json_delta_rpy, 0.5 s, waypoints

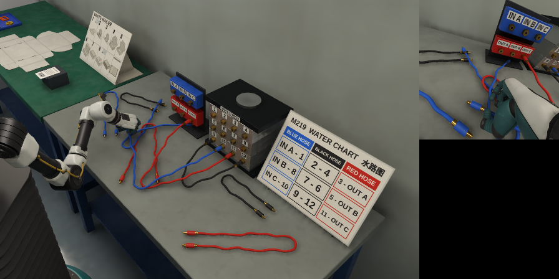R 554 -370 883, 28 14 -95, 44 -90 0, 9, tips 18 29 106, 18 64 107, 7 43 74, -10 40 66, -22 39 59. Base. Camera -837 -871 2010, 77 7 -64, 10 -99 1

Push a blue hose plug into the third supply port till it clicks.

{"arm": {"position": {"x": 7.7, "y": 5.7, "z": -31.9}, "rotation": {"roll": -2.6, "pitch": 4.6, "yaw": -2.8}, "thumb": {"thumb_x": 0.0, "thumb_y": -0.2, "thumb_z": 0.0}, "index": {"index_x": 0.0, "index_y": -0.2, "index_z": 0.0}, "middle": {"middle_x": 0.0, "middle_y": 0.1, "middle_z": 0.2}, "ring": {"ring_x": -0.1, "ring_y": 0.0, "ring_z": -0.1}, "little": {"little_x": 0.4, "little_y": 0.5, "little_z": -0.4}}, "base": {"forward": 0.1, "left": 0.0, "turn_left": 0.0}}
